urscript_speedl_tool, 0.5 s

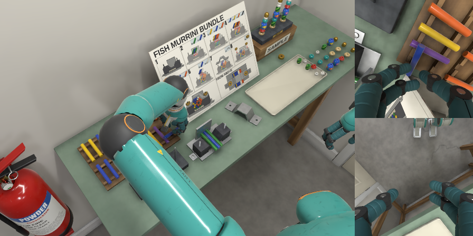R 471 768 449, 0 100 0, -99 0 -11, 50, tips 0 -34 146, 12 33 147, -12 33 147. L -17 880 573, -4 99 11, -90 -8 42, 5, tips 0 17 145, 12 -12 147, -12 2 136. Base. Camera 933, 0 82 57, 100 0 0

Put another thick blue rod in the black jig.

speedl(in_tool([0.000, 0.000, 0.000, 0.00, 0.00, 0.00]), a=5) # right
rq_move(154) # right
set_thumb([0.000, 0.000, 0.000]) # right
set_index([0.000, 0.000, 0.000]) # right
set_middle([0.000, 0.000, 0.000]) # right
speedl(in_tool([0.022, 0.004, -0.012, 0.11, 0.54, 0.26]), a=5) # left
rq_move(216) # left
set_thumb([0.000, 0.000, 0.000]) # left
set_index([0.000, 0.000, 0.000]) # left
set_middle([0.000, -0.005, 0.000]) # left
set_base([0.000, 0.000, 0.000])
